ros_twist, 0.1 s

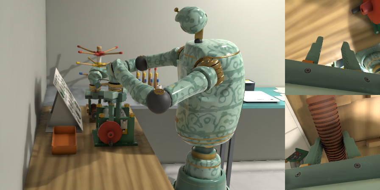R 570 -366 55, 1 0 -100, -100 -9 -1, 41. L 465 196 196, 1 0 -100, -58 -81 0, 40. Base. Camera 503 1817 708, -9 -97 -25, -100 8 5

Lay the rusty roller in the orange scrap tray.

right_twist: {linear: {x: 0.021, y: 0.131, z: 0.136}, angular: {x: -0.01, y: -0.01, z: -0.25}}
right_gripper: {position: 0.028}
left_twist: {linear: {x: 0.000, y: 0.000, z: 0.000}, angular: {x: 0.00, y: 0.00, z: 0.00}}
left_gripper: {position: 0.040}
cmd_vel: {linear: {x: 0.000, y: 0.000}, angular: {z: 0.00}}
